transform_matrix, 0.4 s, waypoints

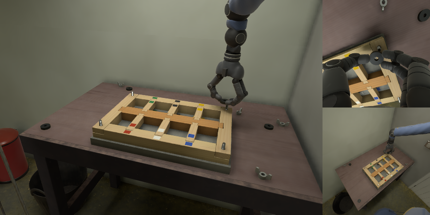R 742 -607 111, 0 0 -100, -46 -89 0, 26, tips 0 -26 158, 15 23 160, -15 22 160. Base. Camera -142 -558 499, 87 22 -45, 26 -97 3
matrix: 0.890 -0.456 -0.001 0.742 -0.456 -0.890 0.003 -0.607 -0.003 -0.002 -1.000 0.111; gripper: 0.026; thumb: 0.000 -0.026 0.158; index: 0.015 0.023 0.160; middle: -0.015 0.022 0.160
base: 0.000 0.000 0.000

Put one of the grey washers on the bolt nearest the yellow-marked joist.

matrix: 0.895 -0.446 -0.004 0.754 -0.446 -0.895 0.003 -0.621 -0.005 -0.001 -1.000 0.099; gripper: 0.012; thumb: 0.000 -0.021 0.156; index: 0.015 0.017 0.158; middle: -0.015 0.017 0.158
base: 0.000 0.000 -0.001
